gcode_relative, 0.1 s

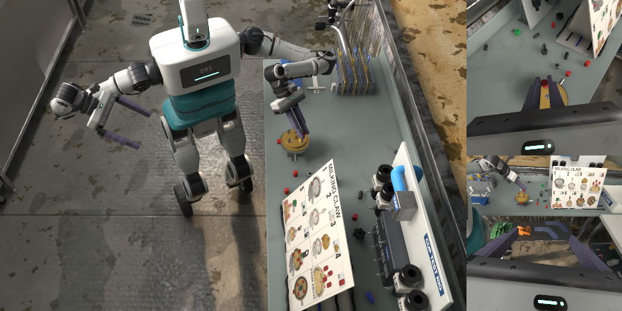R 330 -308 307, 41 71 -58, 84 -54 -7, 128. L 462 262 135, 62 19 -77, 29 -96 0, 17. Base. Camera 1321 -347 1327, -58 21 -79, 40 91 -5

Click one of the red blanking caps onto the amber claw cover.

T2 G91 G1 X0.5 Y-0.9 Z-3.0 A0.0 B0.0 C0.0 S8.1
